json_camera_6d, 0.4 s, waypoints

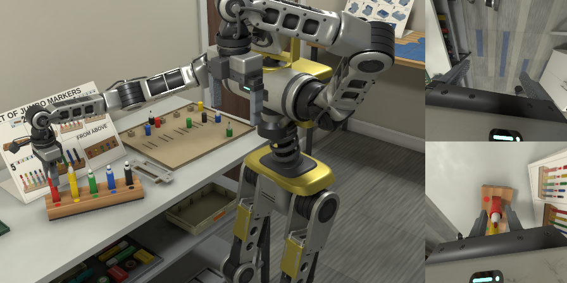R -490 115 1553, 4 88 47, -63 -34 70, 39. L 45 -64 1006, 4 88 47, 61 35 -71, 110. Base. Camera 935, -4 -88 -47
{"right": {"position": [-0.490, 0.115, 1.553], "rotation": [-0.776, 0.324, -0.541, -0.629, -0.343, 0.697], "gripper": 0.039}, "left": {"position": [0.045, -0.064, 1.006], "rotation": [0.791, -0.315, 0.525, 0.611, 0.351, -0.710], "gripper": 0.110}, "base": [0.000, 0.000, 0.000]}

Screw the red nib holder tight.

{"right": {"position": [-0.490, 0.115, 1.553], "rotation": [-0.751, 0.339, -0.567, -0.659, -0.333, 0.674], "gripper": 0.000}, "left": {"position": [0.045, -0.064, 1.006], "rotation": [0.791, -0.315, 0.525, 0.610, 0.351, -0.710], "gripper": 0.110}, "base": [0.000, 0.000, 0.000]}
